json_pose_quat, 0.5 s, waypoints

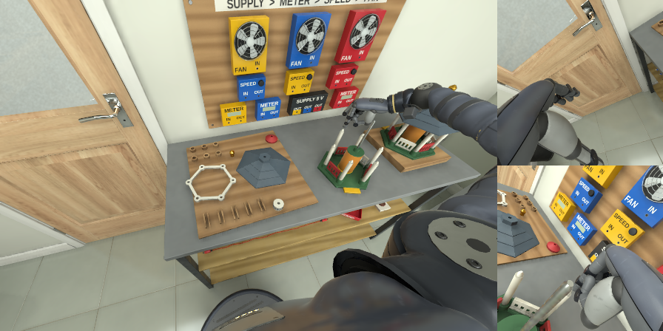R 487 -600 170, 22 23 -95, 83 48 31, 0, tips 21 44 80, 17 48 124, 6 44 75, -10 40 66, -22 39 59. L 421 340 312, 0 0 -100, -100 0 0, 96, tips 15 12 123, 21 -106 124, 4 -106 125, -13 -107 122, -28 -104 102. Base. Camera 121 -32 596, 59 -27 -76, -41 -91 0
{"right": {"position": [0.487, -0.600, 0.170], "rotation": [0.041, 0.488, 0.858, 0.155], "gripper": 0.000, "thumb": [0.021, 0.044, 0.080], "index": [0.017, 0.048, 0.124], "middle": [0.006, 0.044, 0.075], "ring": [-0.010, 0.040, 0.066], "little": [-0.022, 0.039, 0.059]}, "left": {"position": [0.421, 0.340, 0.312], "rotation": [0.001, 0.707, -0.707, 0.000], "gripper": 0.096, "thumb": [0.015, 0.012, 0.123], "index": [0.021, -0.106, 0.124], "middle": [0.004, -0.106, 0.125], "ring": [-0.013, -0.107, 0.122], "little": [-0.028, -0.104, 0.102]}, "base": [0.000, 0.000, 0.000]}

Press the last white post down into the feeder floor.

{"right": {"position": [0.488, -0.600, 0.137], "rotation": [0.041, 0.488, 0.858, 0.156], "thumb": [0.022, 0.044, 0.081], "index": [0.017, 0.049, 0.125], "middle": [0.006, 0.043, 0.075], "ring": [-0.010, 0.039, 0.067]}, "left": {"rotation": [0.000, 0.707, -0.707, 0.000]}}
